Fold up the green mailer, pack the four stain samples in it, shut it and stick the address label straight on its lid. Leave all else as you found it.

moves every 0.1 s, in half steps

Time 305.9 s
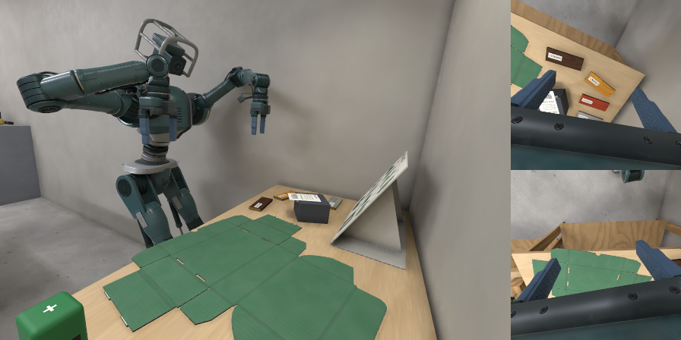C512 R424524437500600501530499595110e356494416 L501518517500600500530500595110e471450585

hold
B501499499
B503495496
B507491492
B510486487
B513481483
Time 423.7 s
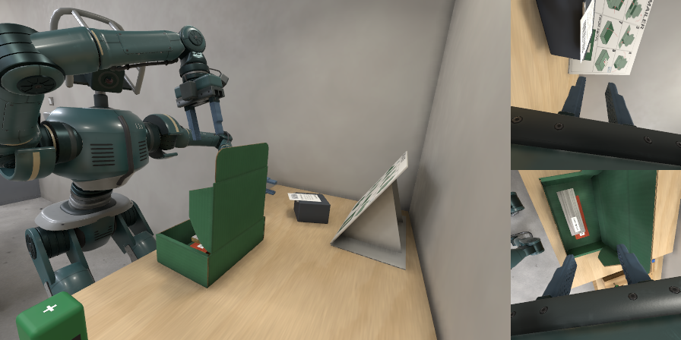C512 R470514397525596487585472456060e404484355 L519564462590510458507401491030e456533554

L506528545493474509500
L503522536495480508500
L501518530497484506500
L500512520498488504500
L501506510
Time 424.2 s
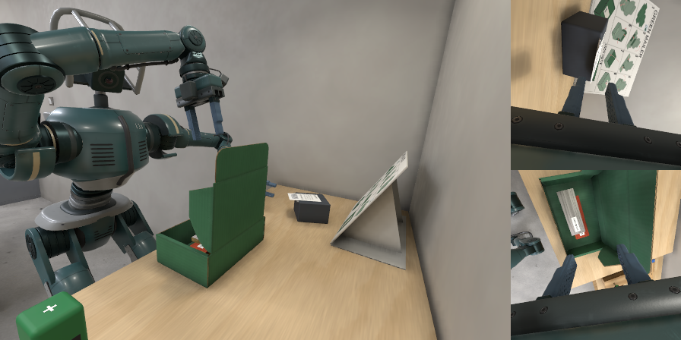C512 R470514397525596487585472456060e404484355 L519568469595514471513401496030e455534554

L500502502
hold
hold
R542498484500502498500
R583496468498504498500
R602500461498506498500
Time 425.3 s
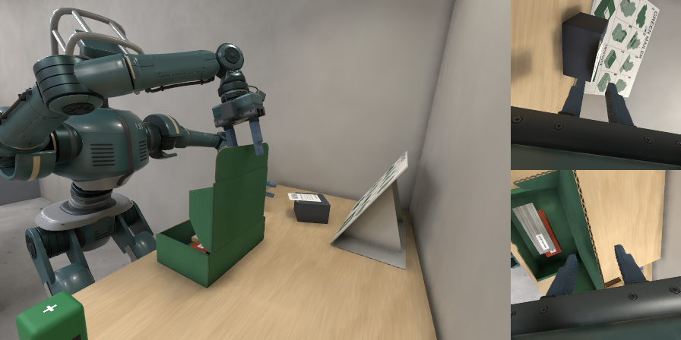C512 R495526386528595483582468453049e415492364 L519569470595514471513401496030e456534554

R507564495495500487500
R498542500490500481491
R487524507483500470500
R479514512478500460497
R470508515473500449500
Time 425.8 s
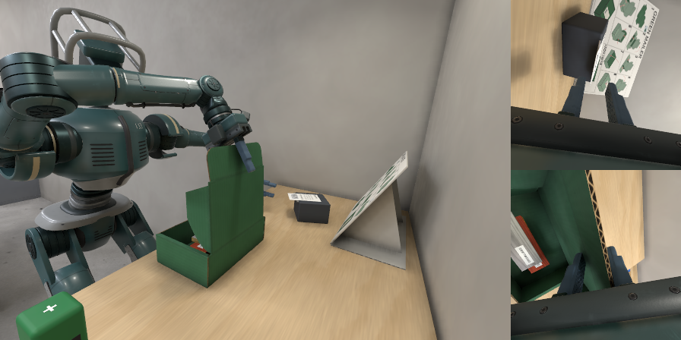C512 R493534387551581470570441459033e410494355 L519569470595514471513401496030e456534554

R470506517471500445494
R475508514469498445500
R481506508469500447497
R487506505471500449500
R491506505471500449495
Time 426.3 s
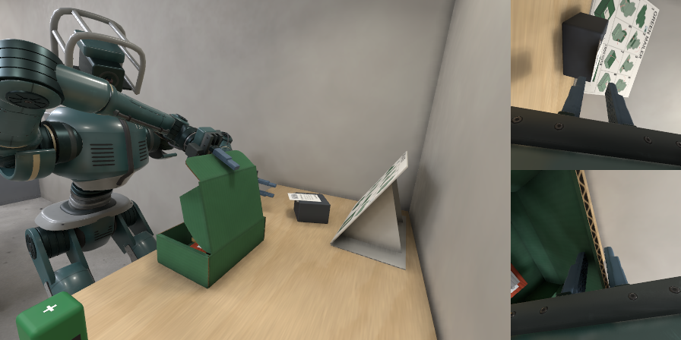C512 R487534391578543455537410479026e407490353 L519569470595514471513401496030e456534554

R492504503471500447500
R491504505472500451500e530500547
R494502503483502468500e520494540
R498498502493502487517
R494484501500502502500
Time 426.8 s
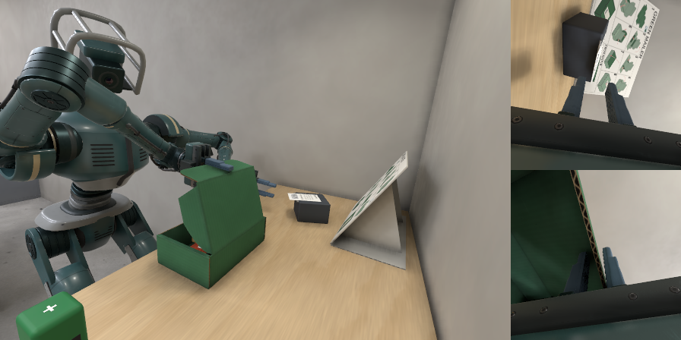C512 R485535392587508451507400496026e412490361 L519569470595514471513401496030e456534554

R487468505505500511531
R483454508507500515500
R485446509509500515525
R487440509508502517500
R491436505508502517500
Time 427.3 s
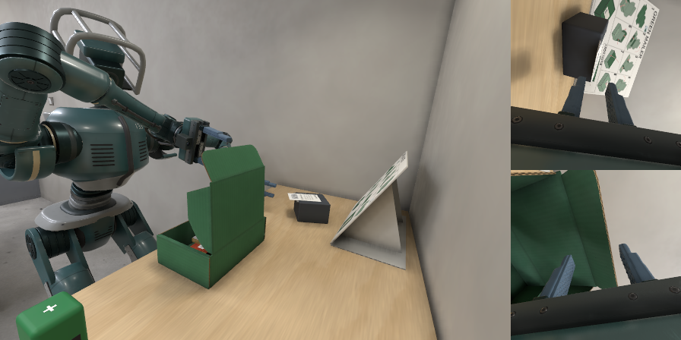C512 R481521394584524451521403488066e405483358 L519569470595514471513401496030e456534554

R500438502509500515500
R506442497509500515500
R511448495507500513500
R511452495507500511500
R506470497503500506500
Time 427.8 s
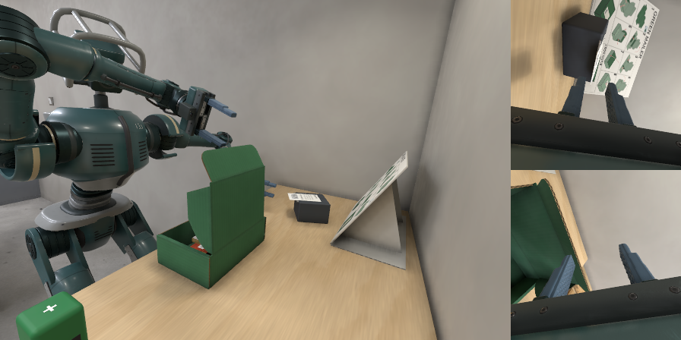C512 R483508393580537454532407481066e399478356 L519569470595514471513401496030e456534554

R502488498
hold
R500500500500500500500
hold
R502500498 L504502498
R517504490 L529508493
R532510481 L551516487
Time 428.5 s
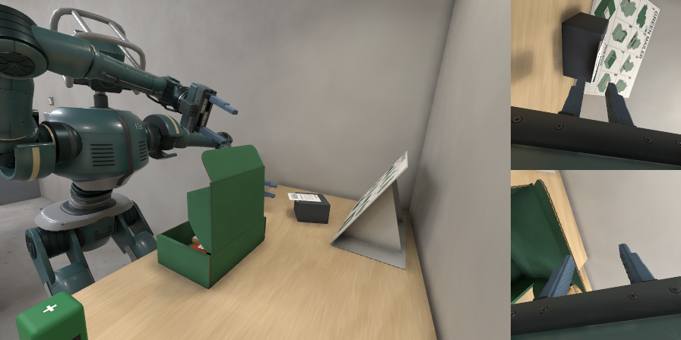C512 R484507393580537454532407482066e399478356 L521569469595514471513401496030e457534553

R532516481 L558514485
R521520486e504506496 L549508486
R509520495500498500500 L541502488e514512483
R500522498 L537504489500500502487
R494526501502500502500 L523504492
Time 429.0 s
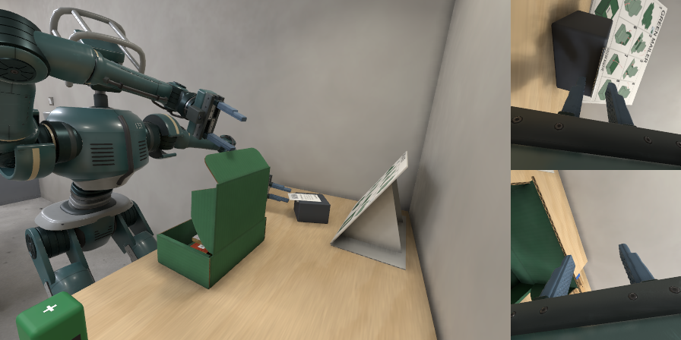C512 R489511390581537454532407482065e400480355 L534572465595514471513401496029e461537548

R489524505502500504500 L508500497500500500472
R483526508501500506500
R481532510505500511500 L500500500
R481536508507502515500
R483538506510500519500
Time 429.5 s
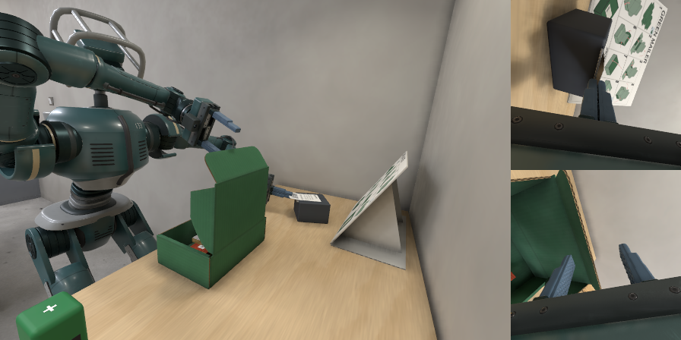C512 R485518392578544455538410478066e401481354 L535571465595513471513401497000e461537548

R485536509516500528500
R489538507519500536503
R491542505522500542500
R489546505526500545500 L500502500
R487554507528500547500 L498488500
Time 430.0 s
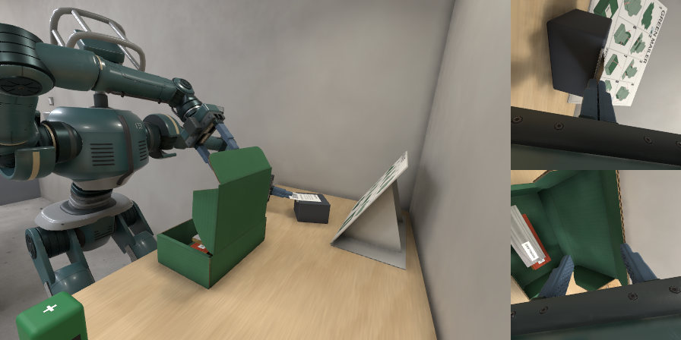C512 R481528394559573466564432464069e403486352 L535571465595513471513401497000e462537548

R487560507526500549500 L494470499
R485562507527500551500 L486450497502500500500
R483560508527502551496 L476442494502502500500
R481558508529502553500 L464448477502512500500
R479552510527500551492 L450458459502524502500
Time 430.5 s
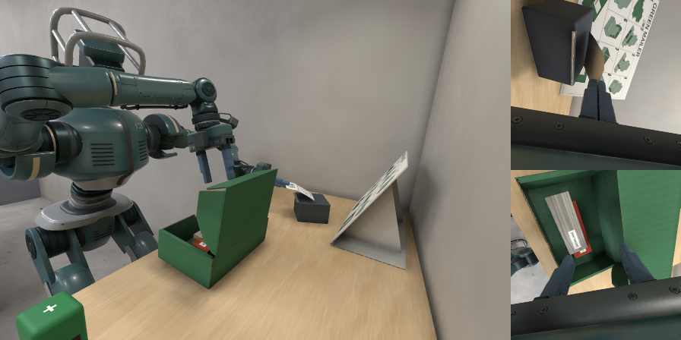C512 R477542396521597488584475452065e410496353 L530559463594514468513401495000e459534551

R479546510521500538500 L436474436502542502500
R479542510508500519493 L425486417502558502500
R479538510496500496500 L418492406502566502500
R479534510486500477496 L422494412502564502500
R477534510481500466500 L449496445500542502500
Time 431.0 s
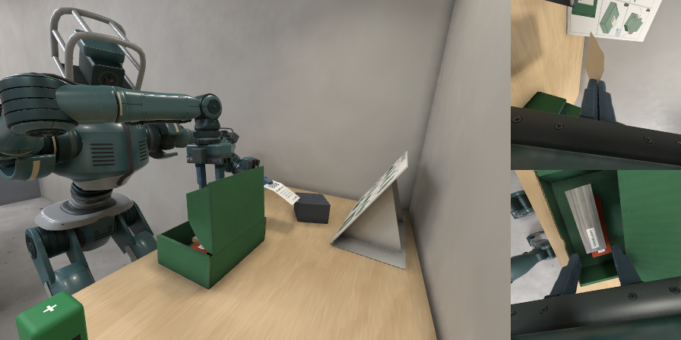C512 R472552399512599493586485451046e411501351 L511555443568517429511401487000e457532553

R479538512481500462496 L480500478
R483536510481500464500
R485536509483500468497
R487532507484500472500e501490508
R489528505488500477500
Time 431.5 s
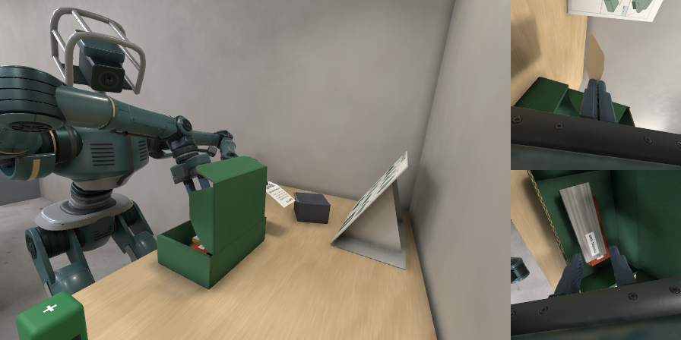C512 R468562402541588477577453457039e409499350 L509555440563517424511402487000e457532553

R491522505492500483500
R494518503495500489514
R492514503500500500500
R491510505505500513526
R489508505508500519500
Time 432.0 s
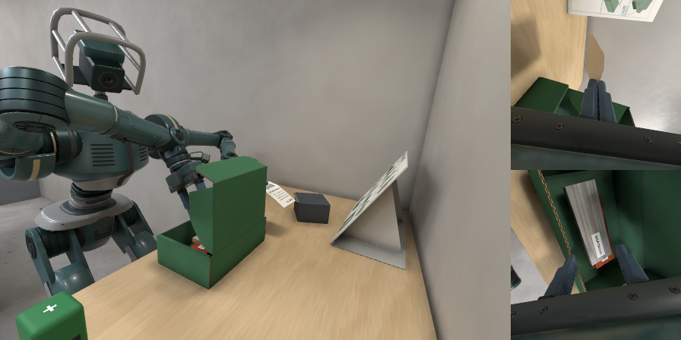C512 R465566403546585474574448458061e410500351 L509555440563517424511402487000e457532553

R489508505510500519512
R487514507512500521500
R487520507514500523500
R489524507512500521500
R494524503510500517500
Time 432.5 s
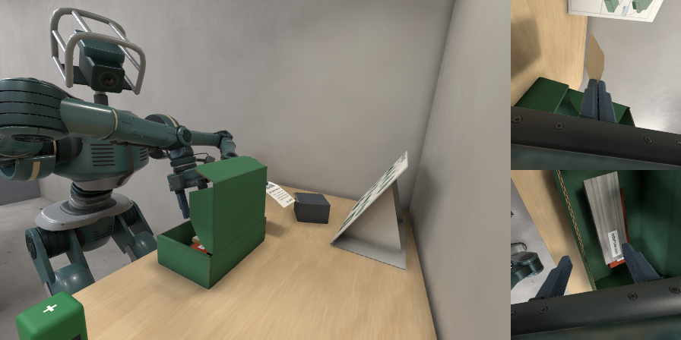C512 R462570405528595484582467454073e410504349 L509555440563517424511402487000e457532553

R496522504507500513500
R498520502503500508500
R498516500501500506500
R500508500502500504500
R500486498
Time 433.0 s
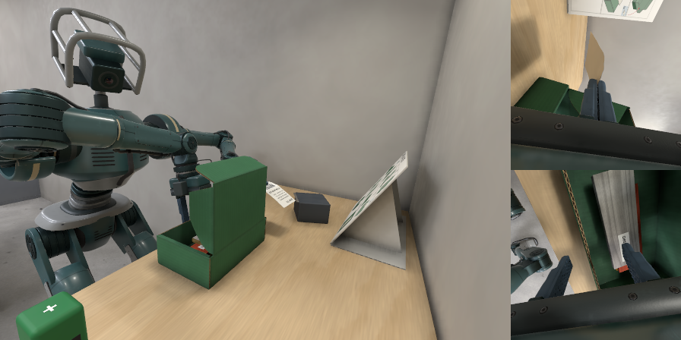C512 R462575405521597488585476452073e411507349 L509555440563517424511402487000e457532553

R505464494506500499486
R519452474518498500500
R535452451532496499470
R546454434542496500500
R549456428548496498471 L500500500
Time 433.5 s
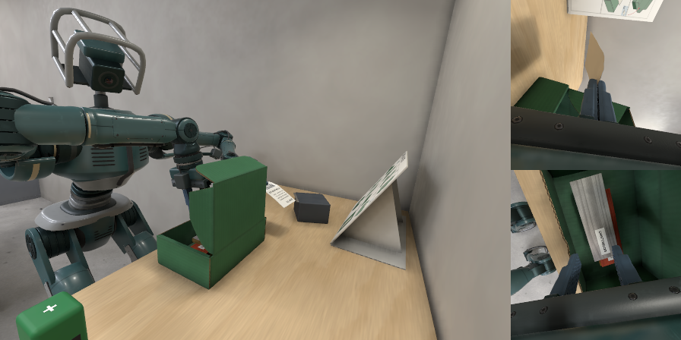C512 R468564396521597508585485450042e403509338 L509555440563517424511402487000e457532553

R551456426548496498500
R549460428546496498500
R530474455528496499500
R512490483510498499500
hold
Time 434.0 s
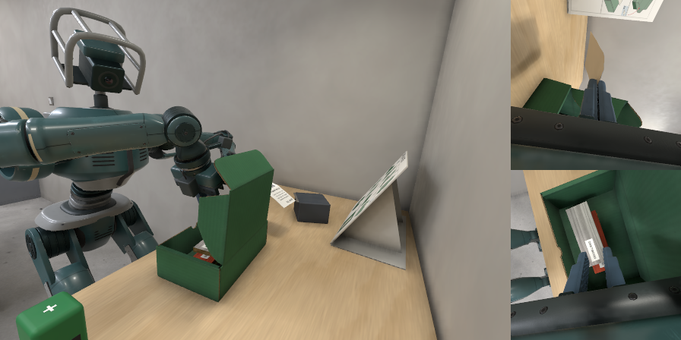C512 R477556382522590538587500451022e396517332 L509555440563517424511402487000e457532553

hold
hold
R500500500500500500500
hold
L502500500
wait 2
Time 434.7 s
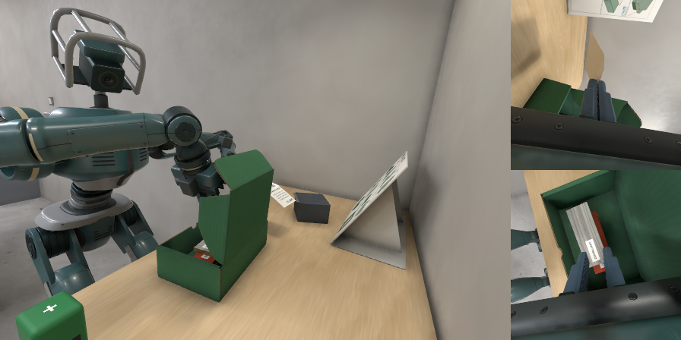C512 R477556382522590538587500451022e396517332 L509555440563517424511402487000e457532553

hold
R476494516498500500500
R453486530492498497514e481474490
R442468539475494492500e484450499
R446452539457492488522
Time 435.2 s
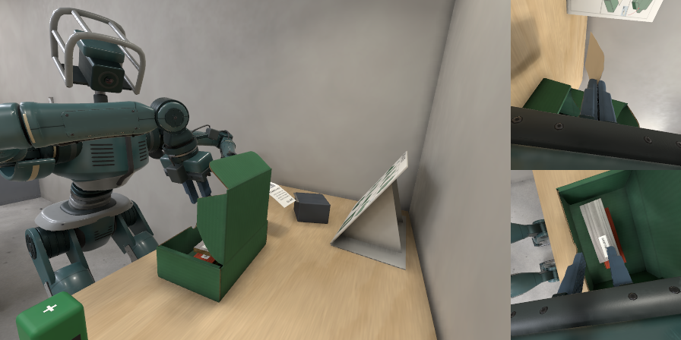C512 R468551388525593527588490453037e393512331 L509555440563517424511402487000e457532553

R465436535448494479500
R484424523447500469515
R503418510450506459500
R518414504454508452509
R530414497460508450500
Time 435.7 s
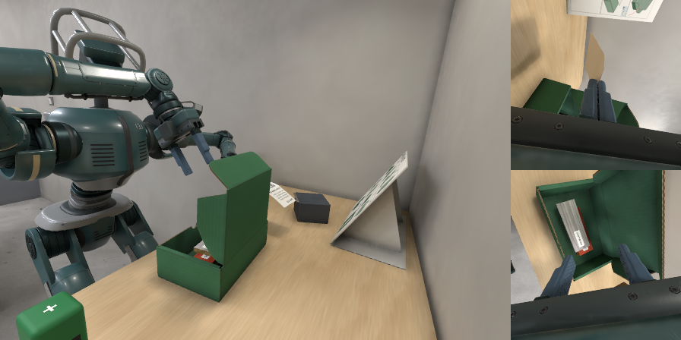C512 R467530393555582484575444465064e393491339 L509555440563517424511401487000e457532553

R539418490462508450503
R554424483468508453500
R568430476474504455503e502474522
R579436467480502458500
R580444465483500462500
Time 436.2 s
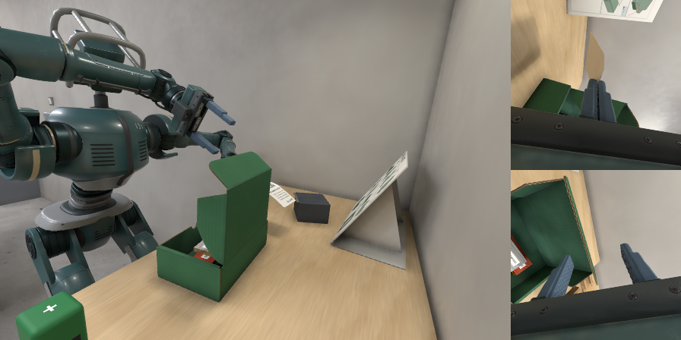C512 R483511386580548464544412481070e394483346 L509555440563517424511402487000e457532553

R554466477490500475500
hold
hold
hold
R515506493
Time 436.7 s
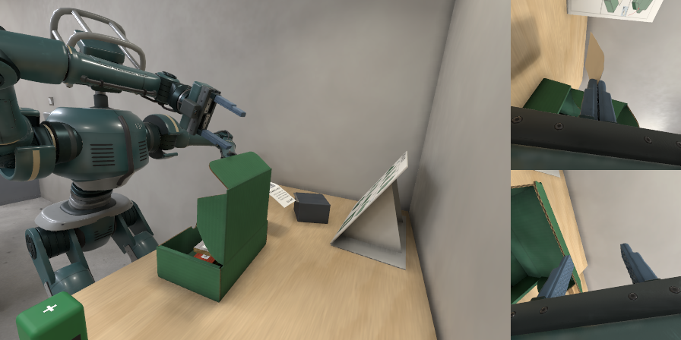C512 R488508384583540463537409483070e395483346 L509555440563517424511402487000e457532553

R527510488
R531514487
R527514488
R513520495
R498526500
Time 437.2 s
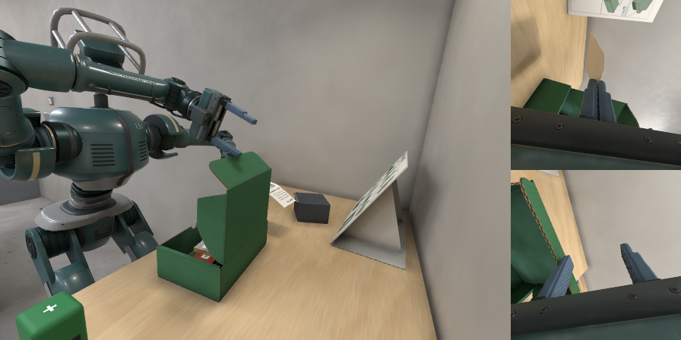C512 R494513382583541463537409483070e398486346 L509555440563517424511402487000e457532553

R486528505
R481526508500500500504
R479524510501500506500
R481522508505500513511
R486522505510500523500
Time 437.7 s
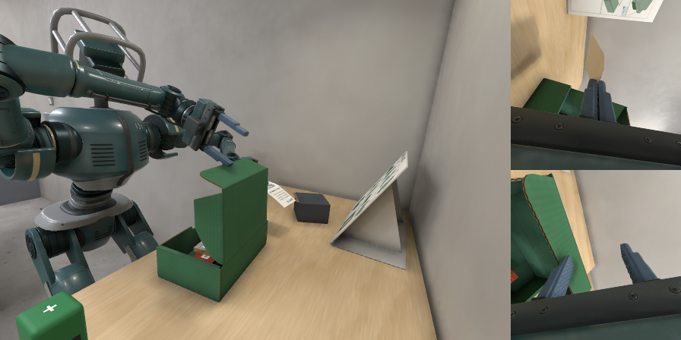C512 R489519384581546464542411481070e398488345 L509555440563517424511402487000e457532553

R492528503515502532514
R494534501516502540500
R494542503518500544500
R492546503520498546500
R489550505522500546497 L500500500
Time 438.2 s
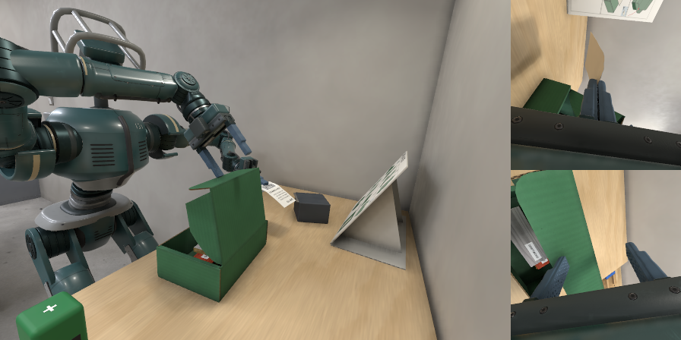C512 R487529384557578474571437468083e401490346 L509555440563517424511402487000e457532553

R487550507518500544500
R485546507517500538493
R483542506515500534500
R485540507513500531500
R491526505508500521500
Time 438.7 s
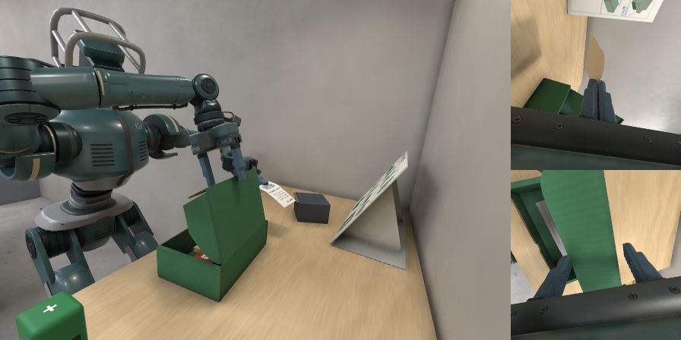C512 R484539386531594486586466462076e407496349 L509555440563517424511402487000e457532553

hold
hold
hold
hold
hold
